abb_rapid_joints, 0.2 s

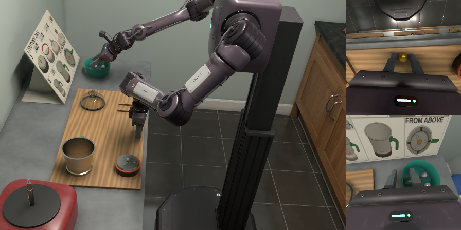R joints 17 50 -40 75 -8 -29 -120, 615 -420 103, 71 -17 -69, -10 -98 14, 34. L joints 38 15 -74 77 -73 -47 129, 372 10 35, 0 0 -100, 14 99 0, 37. Torso joints 884. Base. Camera 364 1357 1148, -7 -80 -60, -99 1 10
T_ROB_R: MoveAbsJ [17.4,49.7,-39.6,75.4,-8.0,-29.2,-120.0], vmax, fine, tool0;
T_ROB_R: g_MoveTo 33.7;
T_ROB_L: MoveAbsJ [38.1,14.6,-73.9,76.7,-72.8,-47.3,128.6], vmax, fine, tool0;
T_ROB_L: g_MoveTo 37.0;
Set_torso [883.8];
Set_base [0.0,0.0,0.0];

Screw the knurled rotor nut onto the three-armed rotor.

T_ROB_L: MoveAbsJ [37.9,14.6,-74.3,75.9,-71.2,-47.2,127.3], vmax, fine, tool0;
